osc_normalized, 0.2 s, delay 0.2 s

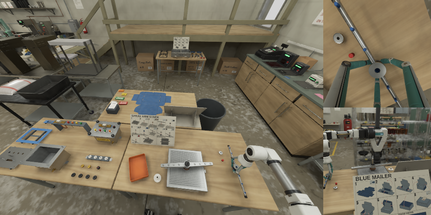R 533 -537 31, 0 0 -100, -86 -50 0, 22, tips 0 -17 199, 15 9 199, -15 9 199. Base. Camera 169 -2 983, 72 10 -68, 13 -99 -1

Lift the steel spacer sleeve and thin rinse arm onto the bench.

[0.001, 0.000, -0.004, 0.000, 0.000, 0.000, 0.92, 0.000, 0.000, 0.000, 0.000, 0.000, 0.000, 0.000, 0.000, 0.000, 0.000, 0.000, 0.000]
